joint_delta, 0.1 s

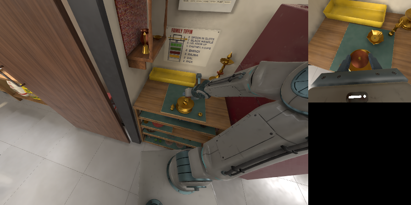R joints 92 17 79 137 -69 4 -134, 497 -109 168, 64 2 -77, 3 -100 0, 55. Torso joints 524. Base. Camera 1 147 671, 65 -2 -76, -4 -100 0

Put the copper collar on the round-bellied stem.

R487483479503497479508513 B500500500
